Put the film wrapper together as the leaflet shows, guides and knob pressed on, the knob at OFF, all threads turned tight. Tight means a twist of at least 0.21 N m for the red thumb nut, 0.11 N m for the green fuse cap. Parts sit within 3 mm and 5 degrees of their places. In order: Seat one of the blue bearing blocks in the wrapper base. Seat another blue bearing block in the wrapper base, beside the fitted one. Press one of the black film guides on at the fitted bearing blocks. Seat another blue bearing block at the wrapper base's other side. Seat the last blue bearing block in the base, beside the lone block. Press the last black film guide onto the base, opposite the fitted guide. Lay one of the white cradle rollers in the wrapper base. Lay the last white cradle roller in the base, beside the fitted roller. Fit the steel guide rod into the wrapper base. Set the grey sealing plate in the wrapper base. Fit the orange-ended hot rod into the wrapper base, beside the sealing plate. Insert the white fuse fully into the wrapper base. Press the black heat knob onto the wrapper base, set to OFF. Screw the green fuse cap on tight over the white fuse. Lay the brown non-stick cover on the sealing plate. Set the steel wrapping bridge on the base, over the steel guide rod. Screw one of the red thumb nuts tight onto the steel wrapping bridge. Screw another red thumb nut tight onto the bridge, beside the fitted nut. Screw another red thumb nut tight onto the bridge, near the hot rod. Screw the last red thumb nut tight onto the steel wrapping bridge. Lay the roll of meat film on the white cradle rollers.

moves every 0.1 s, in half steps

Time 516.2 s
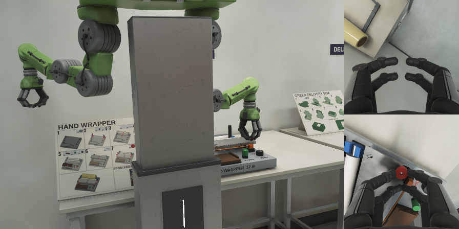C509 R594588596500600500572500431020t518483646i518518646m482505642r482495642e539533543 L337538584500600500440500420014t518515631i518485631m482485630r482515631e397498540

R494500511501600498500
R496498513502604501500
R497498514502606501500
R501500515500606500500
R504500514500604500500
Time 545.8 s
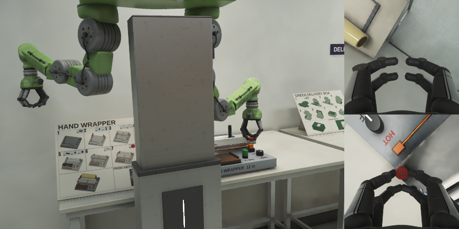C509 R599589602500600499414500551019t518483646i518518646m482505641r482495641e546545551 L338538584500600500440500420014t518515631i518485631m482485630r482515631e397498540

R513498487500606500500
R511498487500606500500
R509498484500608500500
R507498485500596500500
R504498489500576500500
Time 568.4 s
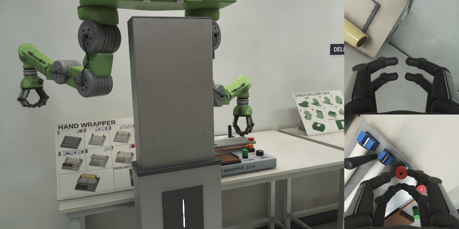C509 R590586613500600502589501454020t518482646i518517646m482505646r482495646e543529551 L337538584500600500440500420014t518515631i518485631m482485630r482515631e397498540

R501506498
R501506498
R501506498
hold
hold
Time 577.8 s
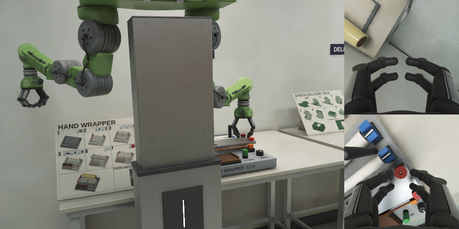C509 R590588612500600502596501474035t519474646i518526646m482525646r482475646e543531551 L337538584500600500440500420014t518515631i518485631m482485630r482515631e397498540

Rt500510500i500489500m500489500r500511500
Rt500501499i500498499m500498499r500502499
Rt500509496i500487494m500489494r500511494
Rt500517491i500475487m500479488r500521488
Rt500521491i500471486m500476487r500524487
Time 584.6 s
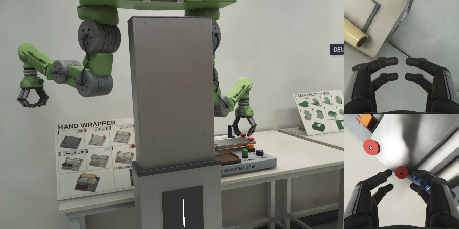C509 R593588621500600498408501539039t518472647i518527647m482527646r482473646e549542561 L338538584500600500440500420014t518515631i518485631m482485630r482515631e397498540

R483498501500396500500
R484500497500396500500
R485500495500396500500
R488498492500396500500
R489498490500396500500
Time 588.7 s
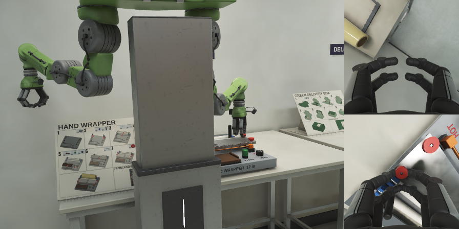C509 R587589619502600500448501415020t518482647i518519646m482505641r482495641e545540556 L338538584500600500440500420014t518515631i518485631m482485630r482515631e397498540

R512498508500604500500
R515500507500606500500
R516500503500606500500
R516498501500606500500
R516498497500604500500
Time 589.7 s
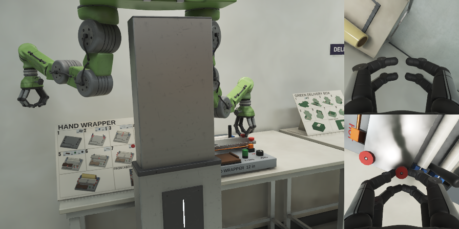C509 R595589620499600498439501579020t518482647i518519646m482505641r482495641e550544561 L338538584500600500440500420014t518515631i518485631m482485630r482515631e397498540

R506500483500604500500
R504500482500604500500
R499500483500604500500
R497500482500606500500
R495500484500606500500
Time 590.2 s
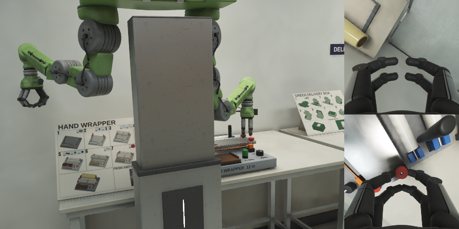C509 R596589616498600499521501598020t518482647i518519646m482505641r482495641e550547558 L338538584500600500440500420014t518515631i518485631m482485630r482515631e397498540

R492500485500604500500
R489500488501604498500
R489500490500602500500
R490500492500584500500
R493500496500562500500
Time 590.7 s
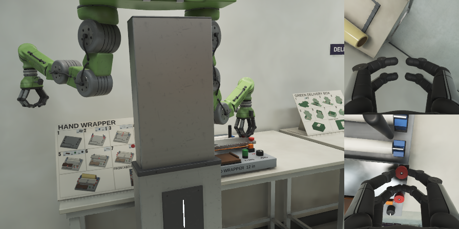C509 R593589612499600501594501535020t518482647i518519646m482505641r482495641e547549555 L337538584500600500440500420014t518515631i518485631m482485630r482515631e397498540

R497500497500534500500
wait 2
Rt500518492i500474489m500488494r500512494
Rt500506498i500491497m500496498r500504498
Rt500499500i500501500m500501500r500499500
Rt500499500i500501500m500501500r500499500
Rt500499500i500502500m500502500r500498500
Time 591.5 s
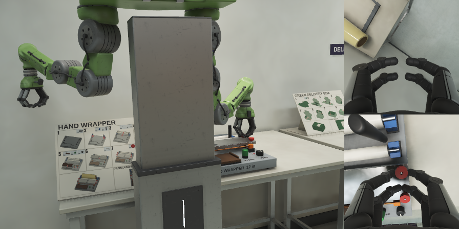C509 R592589612499600501598501521025t518480647i518521647m482507642r482493642e547550555 L337538584500600500440500420014t518515631i518485631m482485630r482515631e397498540

R501500498t500498500i500502500m500502500r500498500
Rt500495499i500505499m500508501r500492501
Rt500491499i500508499m500515503r500486503
Rt500494500i500505500m500515504r500485504
Rt500497500m500512503r500488503
R501498498500496500500m500507502r500492502
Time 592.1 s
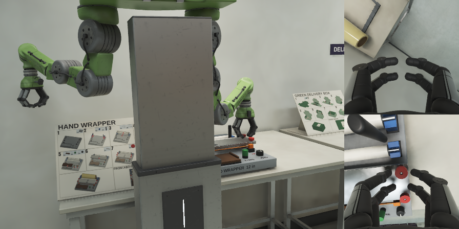C509 R592589612499600501598501521040t518472646i518527646m482521645r482479645e547550555 L338538584500600500440500420014t518515631i518485631m482485630r482515631e397498540

R504498499500478500500m500504501
R508500503500456500500m500503501r500497501
R511498504500428500500
R513498506500406500500
R512498508500398500500
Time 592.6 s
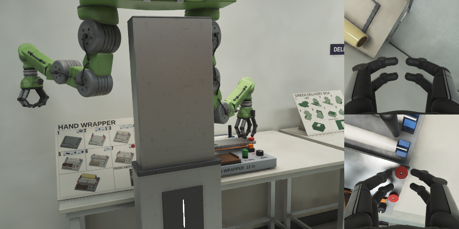C509 R594589613499600500576501565039t518472646i518527647m482527647r482473646e548548556 L338538584500600500440500420014t518515631i518485631m482485630r482515631e397498540

R511500512500396500500
R506500513500396500500
R504498514500394500500
R501498515499394502500
R497500514500396500500
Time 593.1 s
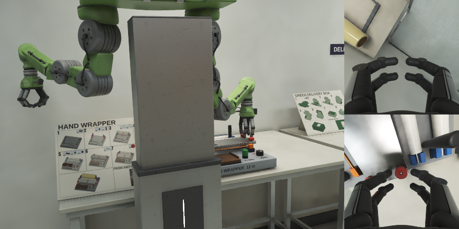C509 R596589617499600499489501599039t518472646i518527647m482527647r482473646e550545560 L338538584500600500440500420014t518515631i518485631m482485630r482515631e397498540

R496500513500396500500
R492498510500396500500
R491498509500396500500
R487498508500394500500
R485498506500394500500
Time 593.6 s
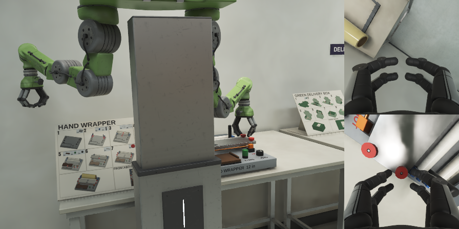C509 R593589621500600498412501548039t518472646i518527647m482527647r482473646e550543561 L338538584500600500440500420014t518515631i518485631m482485630r482515631e397498540

R485498501499396502500
R484500497499396502500
R484500497500396500500
R485500493500396500500
R487500489500396500500
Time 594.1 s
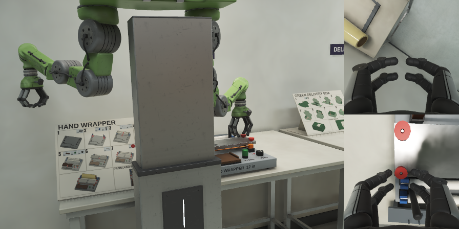C509 R589589621502600499411501455039t518472646i518527647m482527647r482473646e547541559 L338538584500600500440500420014t518515631i518485631m482485630r482515631e397498540

R489498488500396500500
R490498486500394500500
R495500484499394502500
R497500482499396502500
R499498483500396500500
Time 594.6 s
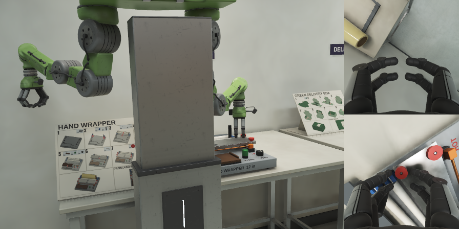C509 R587589617501600500486501401039t518472646i518527647m482527647r482473646e544539554 L337538584500600500440500420014t518515631i518485631m482485630r482515631e397498540

R502500482500394500500
R506500483500394500500
R509500484500396500500
R511500485500396500500
R513498487500398500500
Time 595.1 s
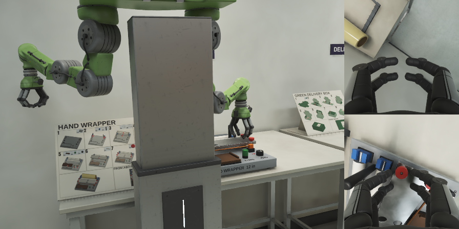C509 R588589613501600502574501432039t518472646i518527647m482527647r482473646e543536551 L337538584500600500440500420014t518515631i518485631m482485630r482515631e397498540

R513498492500416500500
R510500495499440502500
R505500497500468500500
Re499482502
R501500498500498500500
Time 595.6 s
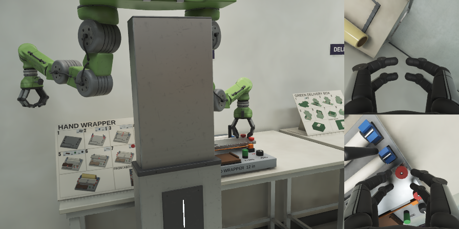C509 R590589612500600502596501473039t518472646i518527647m482527647r482473646e543534551 L338538584500600500440500420014t518515631i518485631m482485630r482515631e397498540

hold
hold
Rt500502500i500497500m500497500r500503500
Rt500508500i500492500m500492500r500508500
Rt500511500i500488500m500488500r500512500
Rt500511500i500488500m500488500r500512500
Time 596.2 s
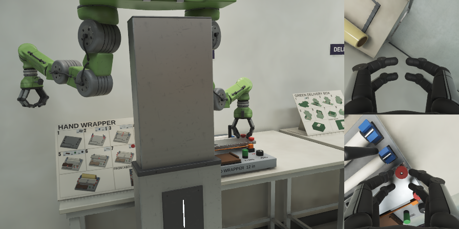C509 R590589612500600502596501473031t518477646i518523647m482523647r482477647e543533551 L337538584500600500440500420014t518515631i518485631m482485630r482515631e397498540

Rt500502500i500496499m500496499r500504499
Rt500508496i500485493m500487494r500512494
Rt500517491i500473486m500478488r500522488
Rt500521490i500469484m500474486r500526486
R501498498500504500500m500483491r500517491
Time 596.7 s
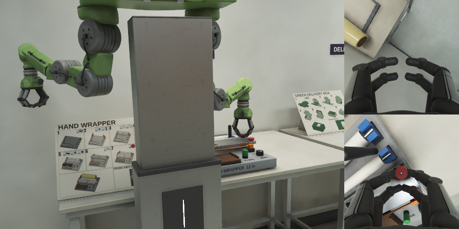C509 R590589612500600502596501473020t518482645i518518646m482505641r482494641e543533551 L338538584500600500440500420014t518515631i518485631m482485630r482515631e397498540

R498498499500522500500t500522490i500468484m500482491r500518491
R495498503500544500500
R490498505500572500500
R489498507500594500500
R491498509503602499500
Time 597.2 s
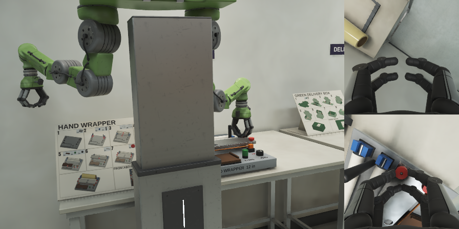C509 R588589614500600501572501430020t518482645i518518646m482505642r482495642e543535551 L338538584500600500440500420014t518515631i518485631m482485630r482515631e397498540

R492498512503604499500
R496498513500606500500
R497498514500606500500
R501498515500606500500
R504498514502606501500
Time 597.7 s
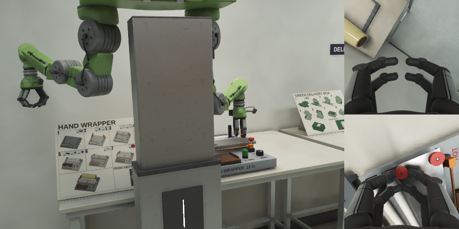C509 R587589617502600500493500400020t518482645i518518646m482505642r482495642e544539554 L337538584500600500440500420014t518515631i518485631m482485630r482515631e397498540

R508498513502604501500
R511498512500604500500
R511498510501604498500
R515498507501606498500
R515498505500606500500
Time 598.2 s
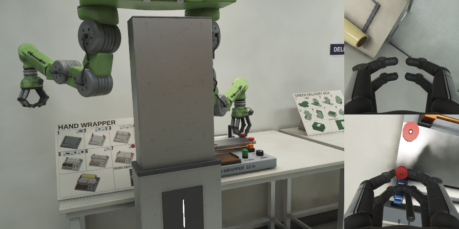C509 R589589621502600499410501457020t518482645i518518646m482505642r482495642e547541558 L338538584500600500440500420014t518515631i518485631m482485630r482515631e397498540

R516498501500606500500
R518498497500604500500
R516498495500604500500
R515498492500606500500
R514498490501606498500
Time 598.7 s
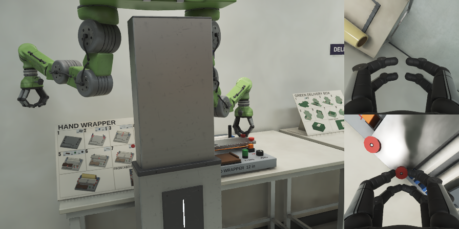C509 R593589621500600498409501542020t518482645i518518646m482505642r482495642e550543561 L338538584500600500440500420014t518515631i518485631m482485630r482515631e397498540

R513498487501604498500
R509498484500604500500
R508500484500604500500
R504500482500606500500
R502498482500606500500
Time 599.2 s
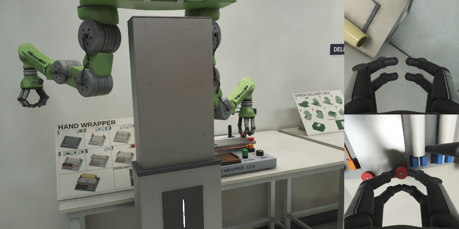C509 R596589617499600499492501600020t518482645i518518646m482505642r482495642e550546559 L338538584500600500440500420014t518515631i518485631m482485630r482515631e397498540

R497500482500606500500
R495500484500604500500
R492500485500604500500
R490500486500604500500
R489500490500602500500
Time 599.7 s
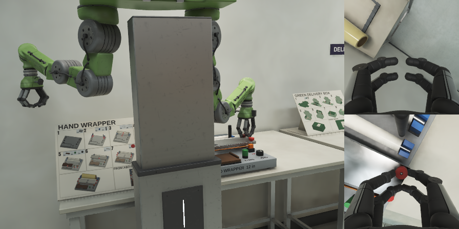C509 R594589613499600501577501563020t518482645i518518646m482505642r482495642e548549556 L338538584500600500440500420014t518515631i518485631m482485630r482515631e397498540

R490500492500584500500
R491498495500562500500
R497500497500534500500
hold
R501498498
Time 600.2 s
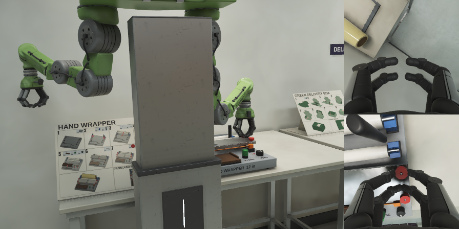C509 R592589612499600501598501521020t518482645i518518646m482505642r482495642e547550555 L337538584500600500440500420014t518515631i518485631m482485630r482515631e397498540

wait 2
Rt500516493i500475489m500486493r500513493
Rt500506498i500491497m500495498r500505498
Rt500499500i500501500m500501500r500499500
Rt500499500i500501500m500501500r500499500
Rt500499500i500502500m500502500r500499500
Rt500498500i500502500m500502500r500498500
Rt500494500i500505500m500508501r500492501
Rt500491500i500507500m500515503r500485503
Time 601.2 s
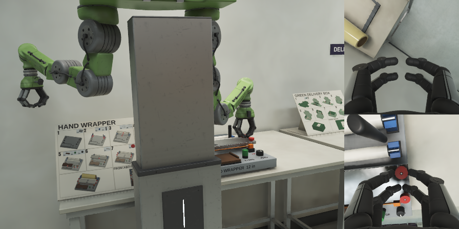C509 R592589612499600501598501521028t518478646i518522646m482509643r482491642e547550555 L338538584500600500440500420014t518515631i518485631m482485630r482515631e397498540

Rt500494500m500516503r500484503
Rt500498501i500503500m500513503r500487503
R501500498500496500500i500501500
R504500499500478500500m500504501r500496501
R508498501500456500500
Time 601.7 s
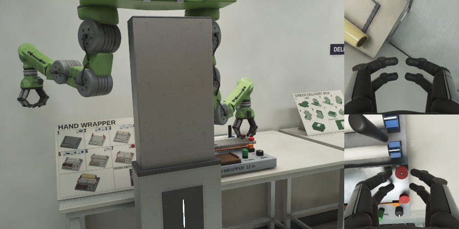C509 R592589612499600501596501527038t518473647i518527646m482526646r482474646e547550555 L338538584500600500440500420014t518515631i518485631m482485630r482515631e397498540

R511498504500428500500
R513500506500406500500m500501500
R512498508500398500500
R511498512500396500500
R508498513500394500500
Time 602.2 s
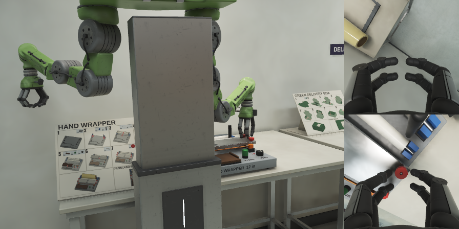C509 R595589615499600500546501589038t518473647i518527646m482527647r482473646e549547558 L338538584500600500440500420014t518515631i518485631m482485630r482515631e397498540

R504498514499394502500r500499500
R500500513499396502500
R497500514500396500500
R496500513500396500500
R492498512500396500500
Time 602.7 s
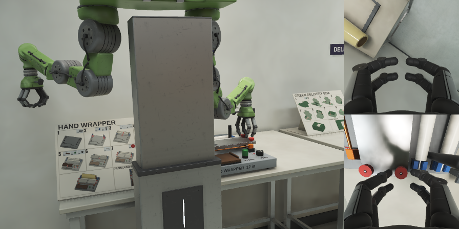C509 R595589619499600498453501588038t518473647i518527646m482527647r482473646e551544561 L338538584500600500440500420014t518515631i518485631m482485630r482515631e397498540

R491498509502394501500
R489498507502394501500
R486500504500396500500
R484498503500396500500
R484500499500394500500
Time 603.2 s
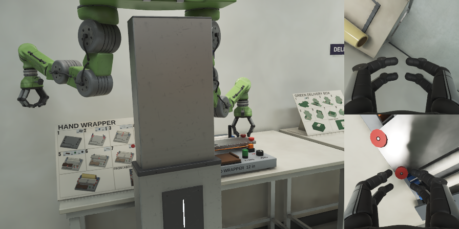C509 R592589621501600498402501521038t518473647i518527646m482527647r482473646e549543560 L338538584500600500440500420014t518515631i518485631m482485630r482515631e397498540

R484498497500394500500
R485500493500396500500
R487500489500396500500
R489500488500396500500
R490498486500396500500
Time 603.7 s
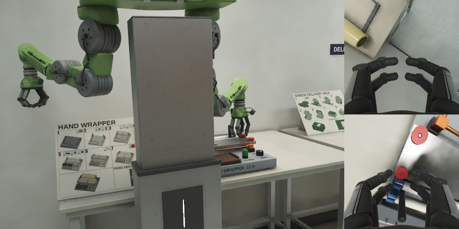C509 R588589620502600500434501425038t518473647i518527646m482527647r482472646e546541557 L337538584500600500440500420014t518515631i518485631m482485630r482515631e397498540

R493498483500394500500
R496500482500396500500
R502500482500396500500
R504500482500396500500
R506500483498394499500
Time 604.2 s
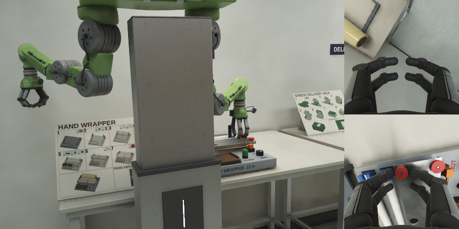C509 R587589616501600502515501401038t518473647i518527646m482527647r482472646e543539552 L337538584500600500440500420014t518515631i518485631m482485630r482515631e397498540

R508500484498394499500
R511500487499396502500
R514498490499400502500
R513498492500416500500
R511500493500438500500
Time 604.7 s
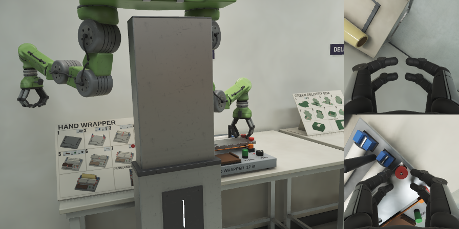C509 R589589613500600501589501454038t518473647i518527646m482527647r482472646e543535551 L337538584500600500440500420014t518515631i518485631m482485630r482515631e397498540

R504500495500468500500
R503498499500490500500
R501500498500498500500
hold
Rt500504500i500498500m500497500r500502500
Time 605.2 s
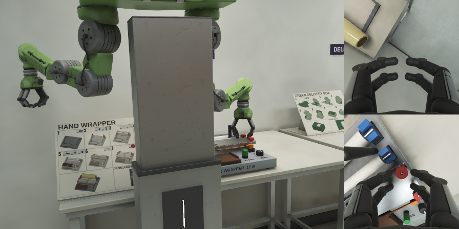C509 R590589612500600501596501473038t518473647i518527646m482527647r482472646e543535551 L337538584500600500440500420014t518515631i518485631m482485630r482515631e397498540

Rt500509500i500492500m500492500r500508500
Rt500513500i500488500m500488500r500511500
Rt500508500i500488500m500488500r500511500
Rt500503498i500497499m500497499r500503499
Rt500515493i500480491m500483492r500517492
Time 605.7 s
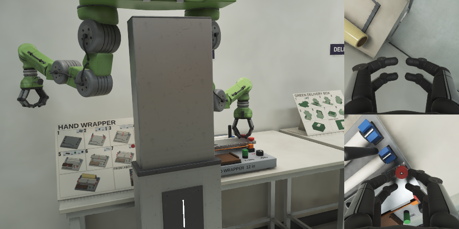C509 R590589612500600502596501473025t518480647i518521647m482516646r482483646e543535551 L337538584500600500440500420014t518515631i518485631m482485630r482515631e397498540

Rt500527485i500464479m500469481r500531482
Rt500533481i500457472m500463475r500537476
R501498498500504500500i500458474m500474482r500526483
R498496499500522500500t501533482i500457473m500473482r500527482
R495496503501544498500r500527483
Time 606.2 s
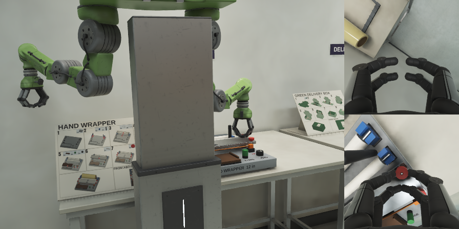C509 R590589613499600501594501467020t518483646i518519645m482504640r482495640e543535551 L337538584500600500440500420014t518515631i518485631m482485630r482515631e397498540

R492496506503572499500
R491496508502594501500
R492496512502606501500
R494496513501608498500
R497496514501606498500e503496509 Le499502502
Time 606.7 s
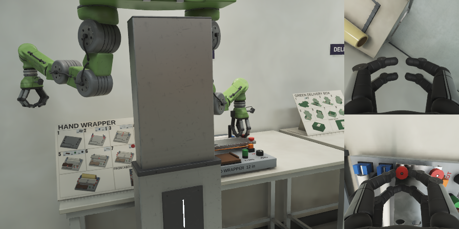C509 R587589616501600501530500405020t519483646i518519645m482505641r482495641e543538552 L337538584500600500440500420014t518515631i518485631m482485630r482515631e397498540

R499496515502606501500
R504496514502606501500
R506496515501608498500
R508496513501608498500
R511496512500606500500
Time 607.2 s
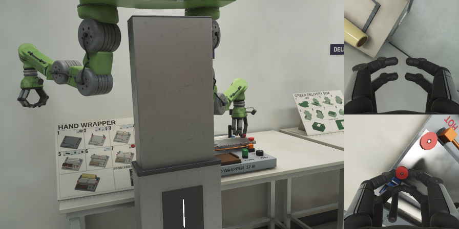C509 R588589620502600500438501422020t519483646i518519645m482505641r482495641e545539556 L338538584500600500440500420014t518515631i518485631m482485630r482515631e397499540

R512496508500606500500
R515496507501606498500
R516496503501606498500
R515496501500606500500
R516496497500606500500
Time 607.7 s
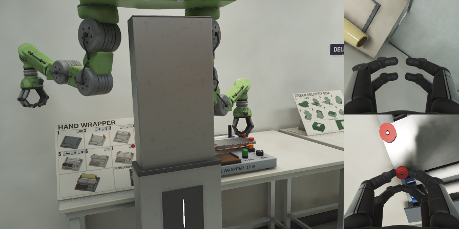C509 R591589621501600498400501498020t519483646i518519645m482505641r482495641e548541560 L338538584500600500440500420014t518515631i518485631m482485630r482515631e397499540

R515496494500608500500
R513496492501608498500
R512496489500606500500
R511496487500606500500
R509496486500602500500
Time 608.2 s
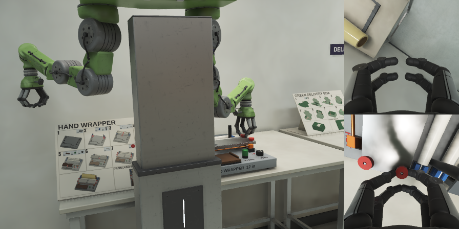C509 R596589619499600499450501587019t518483646i518518645m482505641r482495641e550543560 L338538584500600500440500420014t518515631i518485631m482485630r482515631e397499540

R504496489500586500500
R501496490500562500500
R500498494500534500500
hold
R498496499500504500500
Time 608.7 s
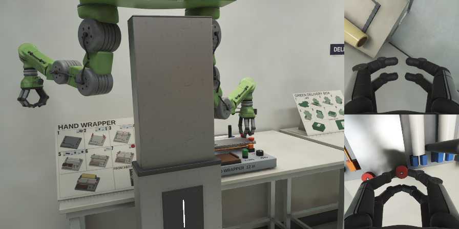C509 R596589617499600499486501599019t517483646i518518645m482505641r482495641e550544559 L338538584500600500440500420014t518515631i518485631m482485630r482515631e397499540

hold
R498498499500504500500
R499498497500518500500
R499498496499534502500
R498498493501540503500
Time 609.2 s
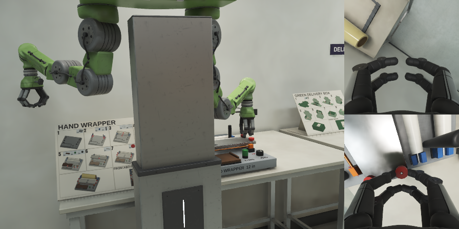C509 R596589617499600499498501600019t517483646i518518645m482505641r482495641e550545559 L338538584500600500440500420014t518515631i518485631m482485630r482515631e397499540

R498498493502540501500
R499498497500526500500
R498498499
hold
hold
R497498497500520500500
